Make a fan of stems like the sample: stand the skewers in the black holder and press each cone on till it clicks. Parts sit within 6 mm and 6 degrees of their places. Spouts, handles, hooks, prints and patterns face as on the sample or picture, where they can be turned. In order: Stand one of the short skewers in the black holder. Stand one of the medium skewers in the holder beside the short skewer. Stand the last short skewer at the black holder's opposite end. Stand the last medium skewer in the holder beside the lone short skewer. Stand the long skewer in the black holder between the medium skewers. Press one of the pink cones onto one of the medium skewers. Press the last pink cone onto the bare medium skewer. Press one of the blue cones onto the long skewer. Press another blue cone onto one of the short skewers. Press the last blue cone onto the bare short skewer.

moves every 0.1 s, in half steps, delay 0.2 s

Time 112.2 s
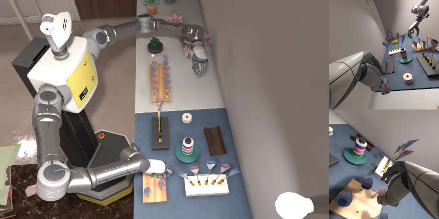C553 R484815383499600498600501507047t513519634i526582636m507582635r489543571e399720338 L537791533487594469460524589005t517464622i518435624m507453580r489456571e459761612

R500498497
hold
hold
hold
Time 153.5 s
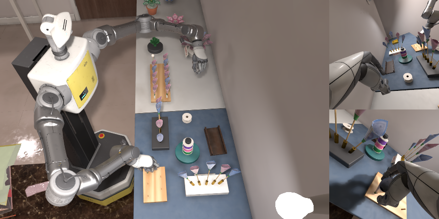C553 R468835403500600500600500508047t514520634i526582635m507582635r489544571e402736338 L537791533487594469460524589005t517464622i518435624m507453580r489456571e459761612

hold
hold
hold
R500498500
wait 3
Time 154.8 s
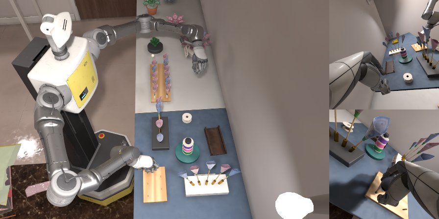C553 R468836403500600500600500508039t514523634i526578635m507577635r489544571e403738338 L537791533487594469460524589005t517464622i518435624m507453580r489456571e459761612

Rt500503500i500495500m500495500
Rt500503500i500495500m500495500
Rt500503500i500495500m500495500
Rt501503500i500495500m500495500
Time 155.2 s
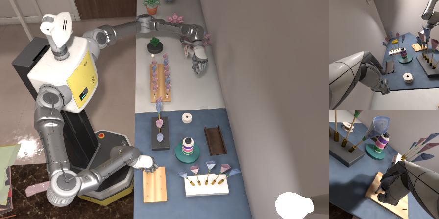C553 R468836403500600500600500508030t515526634i526572635m507572635r489544571e403738338 L537791534487594469460524589005t517464622i518435624m507453580r489456571e459761612

Rt501504500i500495500m500495500
Ri500495500m500495500
Rt501504500i500495500m500495500
Rt500499500i500495500m499500500
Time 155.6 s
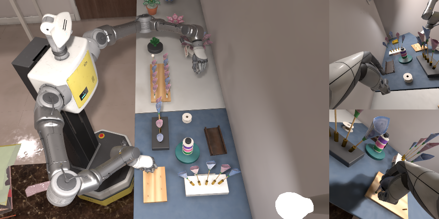C553 R468836403500600500600500508020t515530634i526566635m507565635r489544571e403738338 L537791534487594469460524589005t517464622i518435624m507453580r489456571e459761612

Rt500506499i499497499m500497499
Rt502518495i498493497m499493496r500500497
Rt503527491i498490495m499488494
Rt502521493i498491496m499491495r500500497
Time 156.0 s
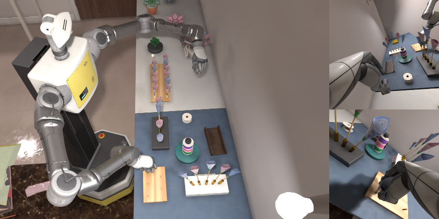C553 R468836403500600500600500508018t515529634i526562636m507563636r489544571e403738338 L537791534487594469460524589005t517464622i518435624m507453580r489456571e459761612

R497488500t502520494i498489496m500490496r500500497
R497468500t501520494r500500497
R499458504499500499500t502521493i498488496r500500497
R496460513497500500500t502522493m499489495r500501497
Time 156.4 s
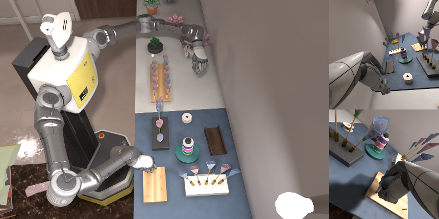C553 R468835403500600500600500508014t516533634i525563635m506562635r489544567e403737338 L537791533487594469460524589005t517464622i518435624m507453580r489456571e459761612

R492462532496500501500t502522493r500501497
R489460561493500501500t502523493r500501497e551494523
R487456585493500501500t502523492i498487495r500501497e574498534
R483456597494500503500t502526491i498486495m500487494e587500547
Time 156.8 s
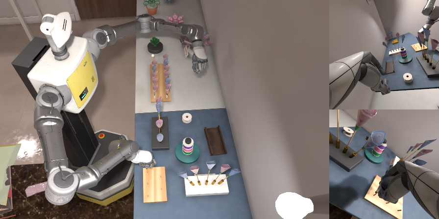C553 R467826406500600498600500508014t516533634i525563635m506562635r489545563e404733339 L537791533487594469460524589005t517464622i518435624m507453580r489456571e459761612

R482458602494500503500t502528489i497485494m500486493r500501499e594506559
R483460603491500503500t502528489r500501499
R484462602491500503500t502528489
R484464604494500503500t502527489
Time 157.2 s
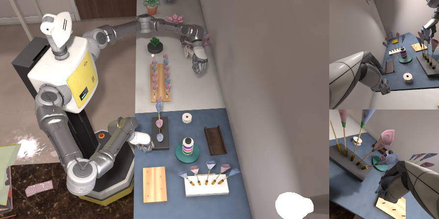C553 R465818423499600494600502507013t516533634i526563635m506562635r489545561e422733348 L537791534487594469460524589005t517464622i518435624m507453580r489456571e459761612

R487466604493500501500t502527490
R487466604492500500500t502527490
R491468606492500500500t502527490
R494472606490500501500t502527489
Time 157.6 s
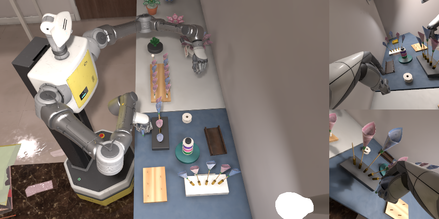C553 R462809449497599488600504507013t516533634i525563635m507562635r489546560e444735369 L537792534487594469460524589005t517464622i518435624m507453580r489456571e459761612

R500474606490500501500t502527489
R507476608489500500500t501527490e542460641 Le504504496
R518482605487500496500t501527490e528434646
R533486599486500494500t501527490e514440635
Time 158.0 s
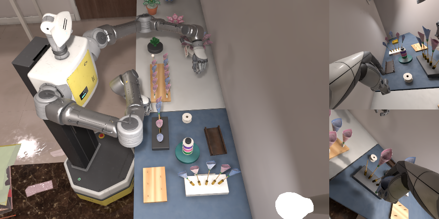C553 R462803473496598480600505506013t516533633i525563635m507562635r489546560e459733399 L537792534487594469460524589005t517464622i518435624m507453580r489456571e459761612

R550492588485500493500t501527490
R567500572485500493500t501527490
R567510546486500491500t501527490
R553512521490500493500t501527490
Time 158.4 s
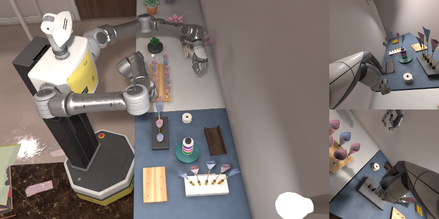C553 R470800495499595468600503505013t516533633i525563635m507562635r489546560e464722429 L537791534487594469460524589005t517464622i518435624m507453580r489456571e459761612

R532510505494500494500t501527490
R513506499t501527490
R500500497t501527490
Rt501527490
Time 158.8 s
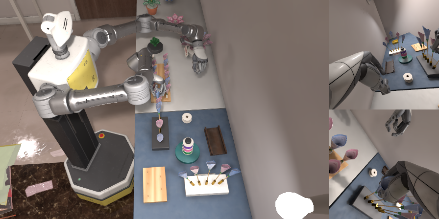C553 R482802501502591460600500504013t516533634i525563635m507562635r489546560e463722440 L537792534487594469460524589005t517464622i518435624m507453580r489456571e459761612

R497498497500500500500t501527490
Rt501527490
R499502496501502499500t501527490
R499506493t501527490
R497510491t500527490
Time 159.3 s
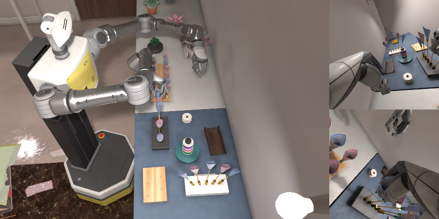C553 R482802501503591460600499504013t516533634i525563635m507562635r489546560e463722440 L537791534487594469460524589005t517464622i518435624m507453580r489456571e459761612

R497512491t500527490
R499512493t500527490
R499514493t500527490
R499518490t500527490
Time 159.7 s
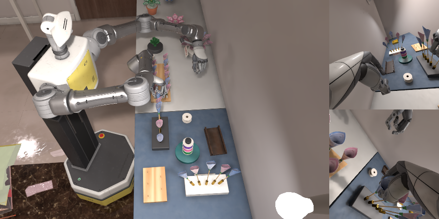C553 R482805500503592460600499504013t516533634i525563635m507562635r489546560e463724439 L537791534487594469460524589005t517464622i518435624m507453580r489456571e459761612

R497520489t500527490
R496522487t500527490
R497520489t500527490
R499512493t500527490
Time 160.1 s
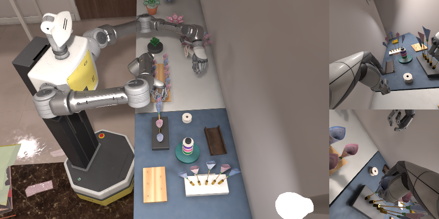C553 R483809498503592460600498503013t516533634i525563635m507562635r489546560e463726438 L537791534487594469460524589005t517464622i518435624m507453580r489456571e459761612

R499506496t500527490
R497504497t500527490
R497502497t500527490m499487494
R497504494t500527490
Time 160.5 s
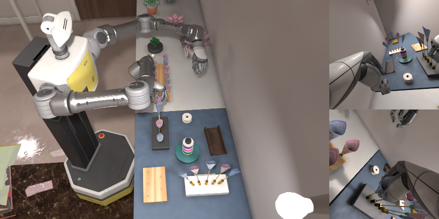C553 R483812496503592460600498504013t516533634i525563635m507562635r489546560e463728437 L537791534487594469460524589005t517464622i518435624m507453580r489456571e459761612

Rt500527490
R497506494t500527490
R497508494t499527490
R499508493t499527490
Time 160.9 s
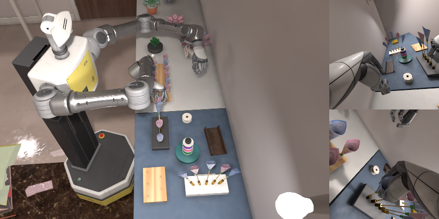C553 R483813496503592460600498504013t516533634i525563635m506562635r489546560e463728437 L537791534487594469460524589005t517464622i518435624m507453580r489456571e459761612

R499504496t499527490
Rt499527490m500490495
R496500499t499526490
Rt499526490
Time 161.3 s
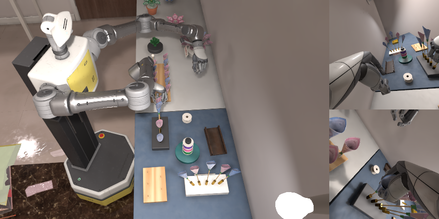C553 R483814496503592460600498504011t516534633i525563635m506559634r489546560e463729437 L537791534487594469460524589005t517464622i518435624m507453580r489456571e459761612

Rt498526490
Rt499514496i499492497m500495498
Rt500499500i500499500m500499500
Ri500501500m500501500
hold
Rt500500499i500501500m500501500
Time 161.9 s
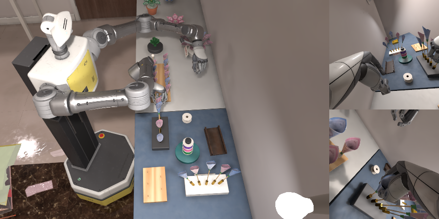C553 R483814496503592460600498504013t516533634i526563635m505560635r489546560e463729437 L537791534487594469460524589005t517464622i518435624m507453580r489456571e459761612

Rt500499500i500501500m500502500
Rt499495500i500506500m500506500r500500501
Rt499492501i500510500m500512501r500498505
Rt498490501i500512500m501515501r500497507
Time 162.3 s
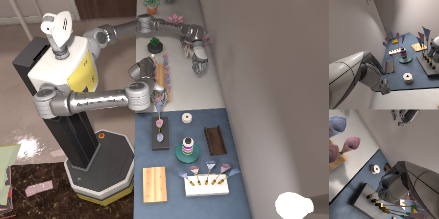C553 R483814495503592460600499504016t516532633i526565635m505562635r489546560e463729437 L537791534487594469460524589005t517464622i518435624m507453580r489456571e459761612

Rt498489500i500512500m501515500r500497507
Rt499493500i500509500m501510500r500499506
Rt499497500i500505500r500500504
Rr500500503
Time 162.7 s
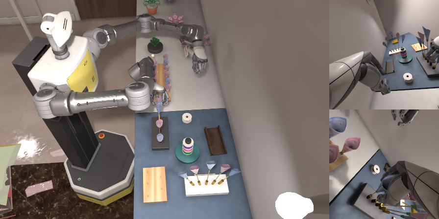C553 R483814496503592460600499504043t514520634i526579635m506579635r489543567e463729437 L537791534487594469460524589005t517464622i518435624m507453580r489456571e459761612

Rt500501500
R497488503r500500501
R498470510e500494506
R498458516
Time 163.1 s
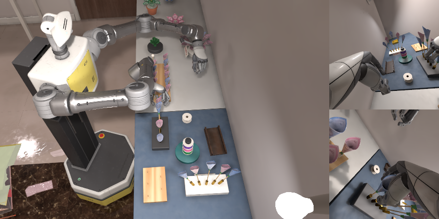C553 R483814496503592460600499504047t513519634i526582635m507582635r489543571e463729437 L537791534487594469460524589005t517464622i518435624m507453580r489456571e459761612

R500454517
R501456518501502499500
R505458520503504494500
R500448520504506490500
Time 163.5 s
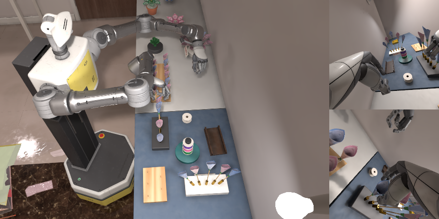C553 R483805499503592460600498503047t513519634i526582635m507582635r489543571e463725438 L537791534487594469460524589005t517464622i518435624m507453580r489456571e459761612

R481432521504506490500e491452523
R463422519502504493500e484424529
R447416515500500497500e474400534
R439418512499498504500e470402526
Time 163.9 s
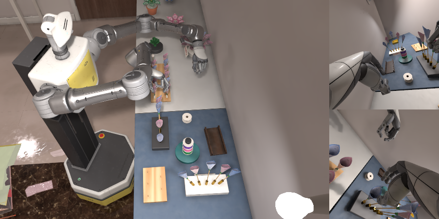C553 R482793504507593463600492499047t513519634i526582635m507582635r489543571e462717442 L537792534487594469460524589005t517464622i518435624m507453580r489456571e459761612

R438420508497496508500
R448430506496496510500
R463446502497496508500
R479468501497498506500
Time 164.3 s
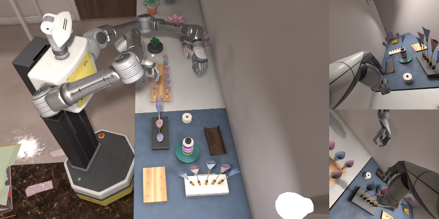C553 R469775507506592462600495502047t513519634i526582635m507582635r489543571e456697447 L537791534487594469460524589005t517464622i518435624m507453580r489456571e459761612

R489486500
R494496500499500501500
hold
hold
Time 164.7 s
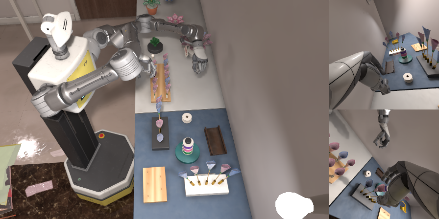C553 R465769508503592461600498503047t513519634i526582635m507582635r489543571e454692447 L537792534487594469460524589005t517464622i518435624m507453580r489456571e459761612

hold
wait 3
R503490486503496500500e497484483
R510480470504490501500e492464460
R523480449508482503500e498472421
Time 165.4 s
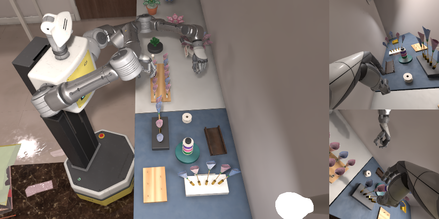C553 R465769508503592461600499504047t513519634i526582635m507582635r489543571e454693447 L537792534487594469460524589005t517464622i518435624m507453580r489456571e459761612

R535488433511476503500
R543508427513476502500
R548530434511480503500
R546552455507486502500
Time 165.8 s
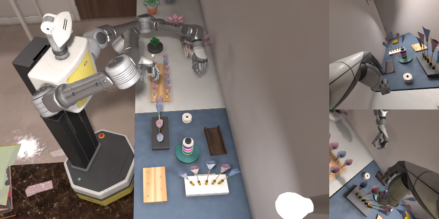C553 R472767496507594468598499518047t513519634i526582635m507582635r489543571e454687431 L537791534487594469460524589005t517464622i518435624m507453580r489456571e459761612

R543568478506492500500
R534580503501502499500
R524584522496512499500
R511572540492520497500
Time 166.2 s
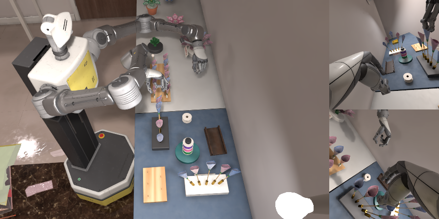C553 R483780488508596473596499527047t513519634i526582635m507582635r489543571e456696414 L537791534487594469460524589005t517464622i518435624m507453580r489456571e459761612

R499554551489526494500
R491534554489528494500
R487516549489528494500
R487504535492522494500
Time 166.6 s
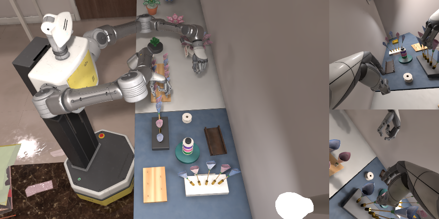C553 R485794497505594466599499511047t513519634i526582635m507582635r489543571e461707430 L537792534487594469460524589005t517464622i518435624m507453580r489456571e459761612

R490498521496514496500
R494498508499508499500
hold
R496498499
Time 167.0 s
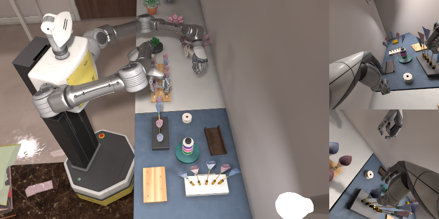C553 R483795504502592460600496497047t513519634i526582635m507582635r489543571e460710446 L537791534487594469460524589005t517464622i518435624m507453580r489456571e459761612

hold
hold
hold
R497514491499498499500
R496530484
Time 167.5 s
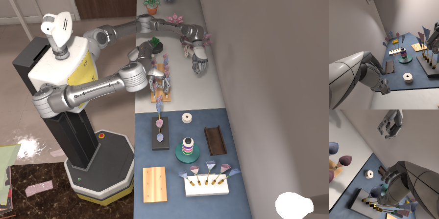C553 R483795504501592460600497496047t513519634i526582635m507582635r489543571e460710447 L537791534487594469460524589005t517464622i518435624m507453580r489456571e459761612

R496538482
R497538480e507530490
R497540480e507534490
R496540479
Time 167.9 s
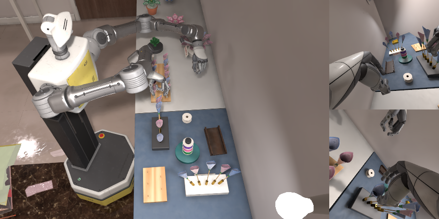C553 R483801502502591459600496496047t513519634i526582635m507582635r489543571e461713447 L537791534487594469460524589005t517464622i518435624m507453580r489456571e459761612

R496536482
R497530486
R497516491
hold
